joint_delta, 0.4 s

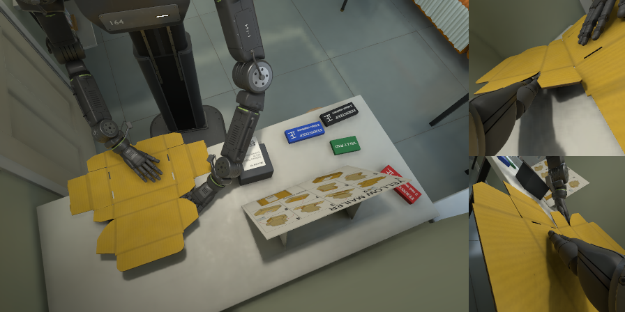R joints -22 16 -13 90 58 -27 -62, 328 -136 727, 17 14 -97, 75 63 22, 28, tips 47 87 62, 23 123 78, 3 133 80, -15 124 78, -34 104 70. L joints 33 17 -68 48 108 -23 -79, 501 37 737, 9 -18 -98, -47 86 -21, 23, tips 45 -88 62, 23 -119 83, 3 -129 85, -15 -121 82, -34 -104 70. Torso joints 851. Base. Camera 764 113 1740, -38 8 -92, 20 98 0

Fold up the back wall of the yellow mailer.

R508488507492450472532484t500500500i500492508m504489512r501492509l500500500 L465515560546535494430503t504501500i500497496m500500501r500500500l500500500 B500500500
